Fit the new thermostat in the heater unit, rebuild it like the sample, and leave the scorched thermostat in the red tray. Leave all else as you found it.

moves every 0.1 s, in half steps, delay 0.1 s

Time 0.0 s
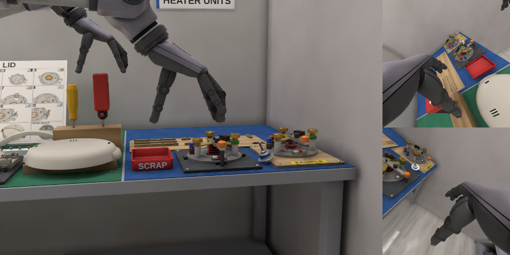C510 R500527432500600500599500515096t515488623i526605624m505606625r484606622l460602603e407465386 L442507521500600500401500485096t515512623i526395624m505394625r484394622l460398603e339473505

hold
B503501496
B511504484
B522507469
B533510454
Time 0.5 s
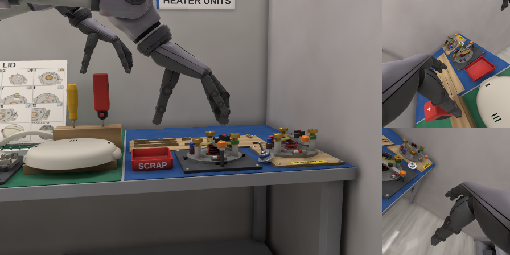C510 R505528427500600500599500511096t515488623i526605624m505606625r484606622l460602603e410465386 L451507519500600500401500489096t515512623i526395624m505394625r484394622l460398603e347473508

B542512443
B547514435
B550514430
B549514431
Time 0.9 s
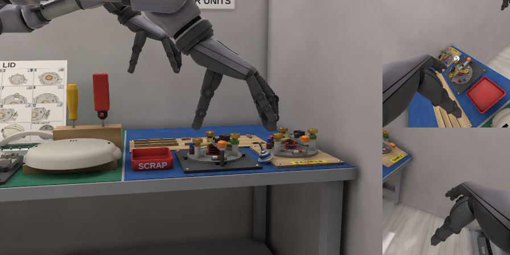C510 R525527405500600500600500491096t515488623i526605624m505606625r484606622l460602603e423465382 L489507505500600500400500509096t515512623i526395624m505394625r484394622l460398603e385473514

B547513434
B542512441
B534510451
B524508465
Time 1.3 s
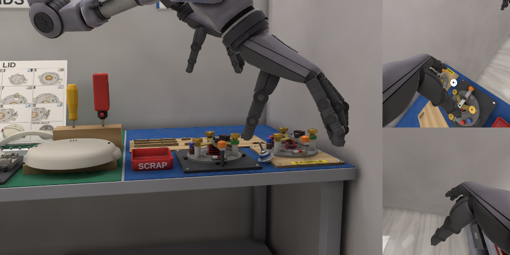C510 R539527380500600500596500473096t515488623i526605624m505606625r484606622l460602603e434465376 L522507485500600500404500526096t515512623i526395624m505394625r484394622l460398603e421473512

B515505479
hold
hold
hold
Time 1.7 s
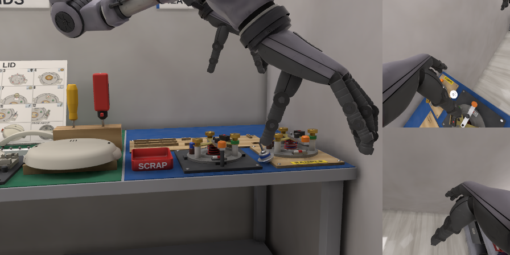C510 R541527374500600500595500470096t515488623i526605624m505606625r484606622l460602603e436465374 L527507480500600500405500530096t515512623i526395624m505394625r484394622l460398603e428473511

hold
hold
hold
R500504500 L500504500
R500514500e500514500 L500514500e500514500
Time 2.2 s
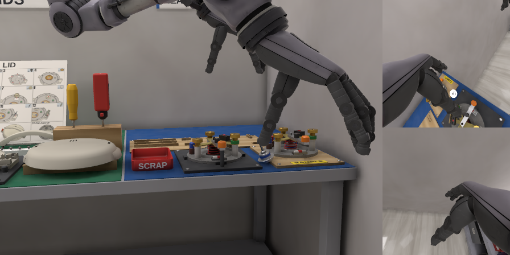C510 R541527375500600500595500470096t515488623i526605624m505606625r484606622l460602603e436465374 L527507480500600500405500530096t515512623i526395624m505394625r484394622l460398603e428473511

R500530500e500532500 L500530500e502532501
R498540499e500542500 L500540500e502542501
R500538500e499542502 L500536500e502540501
R500528500e500530500 L500526500e500530503
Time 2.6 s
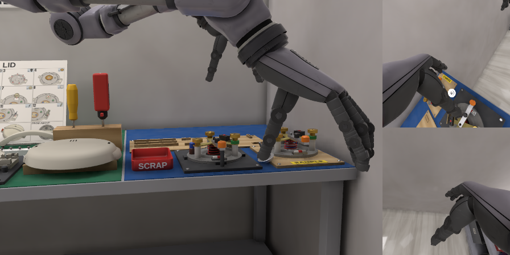C510 R541534374500600500595500470096t515488623i526605624m505606625r484606622l460602603e436473374 L527514480500600500405500530096t515512623i526395624m505394625r484394622l460398603e428481511

L500512500
hold
hold
hold
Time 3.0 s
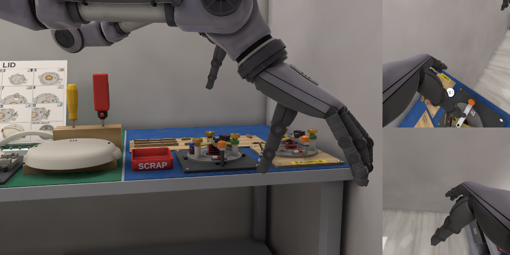C510 R541537375500600500595500470096t515488623i526605624m505606625r484606622l460602603e436475375 L527516480500600500405500530096t515512623i526395624m505394625r484394622l460398603e428482511

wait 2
Lr500502500
Lr502525500l502510504
Lr505555484l508539504
Lr504558458l512560482
Lr502536447l510550455
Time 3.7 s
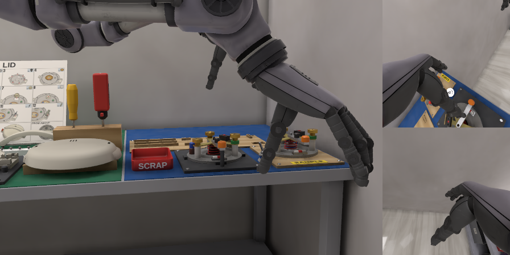C510 R541537375500600500595500470096t515488623i526605624m505606625r484606622l460602603e436475375 L527516480500600500405500530096t515512623i526395624m505394625r488438614l466426609e428482511

Lr500510465l504522458
Lr500501485
Lr500500495l500500494
L496502502t500498501i500502501m500502500l500500496
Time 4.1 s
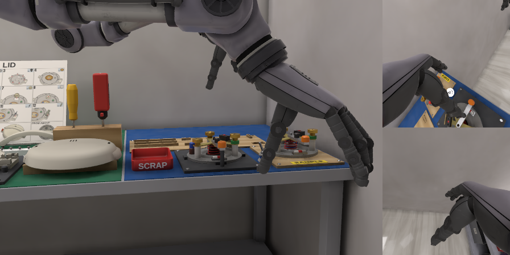C510 R541537375500600500595500470096t515488623i526605624m505606625r484606622l460602603e436475375 L527516480500600500405500530096t515512623i526395624m505394625r489460568l473462563e428482511

L481506508t500495501i499505501m500506500r500500499
L465510516t500492501i499508501m500509500
L449518524t500490501i499509500m500510500l500500499
L437522530t500490500i499510500m500510500
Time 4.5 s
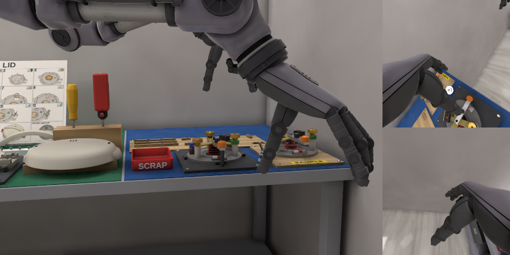C510 R541537375500600500595500470096t515488623i526605624m505606625r484606622l460602603e436475374 L522518483500600500405500530088t515505624i525402626m505401625r489460566l473462560e421479518

L430522533t500490500i499510500m500510500
L432522531t500490500i499510500m500511500
L445520526500498500500t500489500i499510500m500511500
L462514517t500488500i499510500m500511500
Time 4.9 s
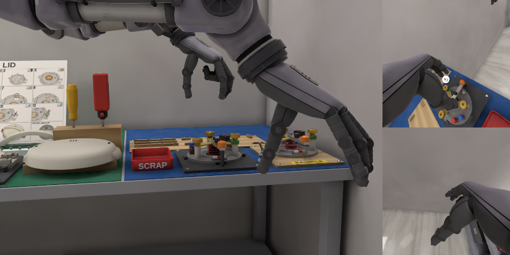C510 R540537375500600500595500470096t515488623i526605624m505606625r484606622l460602603e436475374 L508523489500600500405500530062t515493624i524415626m505415625r489460566l473463560e409469531

L480506510t500489500i499511500m500511500
L495502504t500490500i499511500m500511500
Lt500492500i500505500m500505500
Lt500497500i500504500m500504500
